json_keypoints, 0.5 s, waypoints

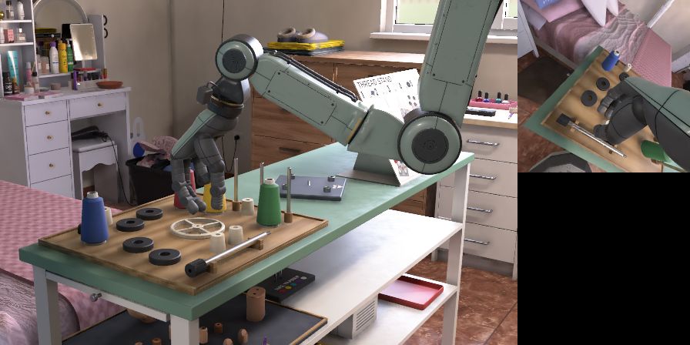R 479 195 119, -29 6 -95, 96 -1 -29, 27, tips 20 33 149, 31 79 150, 8 79 150, -13 48 80. Base. Camera -245 1083 464, 55 -80 -25, -82 -57 1
{"arm": {"points": [514.5, 187.6, 233.8, 457.0, 195.2, 126.2, 501.6, 195.0, 112.4], "thumb": [19.8, 33.0, 148.9], "index": [30.6, 78.6, 149.7], "middle": [7.9, 79.1, 150.0], "ring": [-13.2, 47.9, 79.5]}, "base": [0.0, 0.0, 0.000]}

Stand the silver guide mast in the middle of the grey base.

{"arm": {"points": [489.6, 184.5, 170.5, 432.1, 192.0, 62.9, 476.9, 191.8, 49.1], "thumb": [19.4, 32.3, 148.7], "index": [30.7, 78.8, 149.8], "middle": [8.3, 79.2, 149.8], "ring": [-13.2, 47.9, 79.6]}, "base": [0.1, 0.0, 0.000]}
